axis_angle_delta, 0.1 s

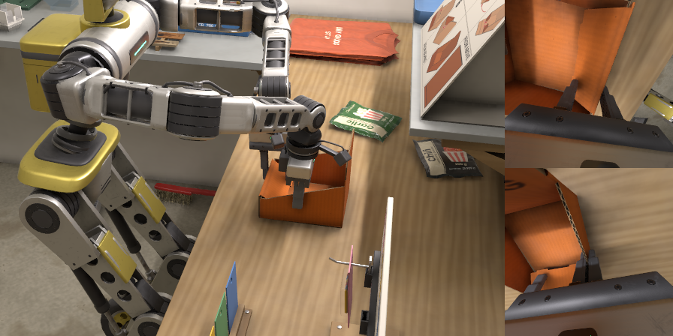R 477 -113 56, -4 0 -100, 2 -100 0, 2. L 413 2 43, 5 0 -100, -100 0 -5, 40. Base. Camera 631 -1392 950, -16 83 -53, 98 20 1

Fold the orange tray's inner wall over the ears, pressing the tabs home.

right position: -0.1 -0.1 -0.4; rotation: -0.36 0.03 0.93 0.1; gripper: 0.0
left position: -0.1 0.0 -1.3; rotation: 0.04 1.00 0.00 3.0; gripper: 3.2
base: 0.0 0.0 0.0
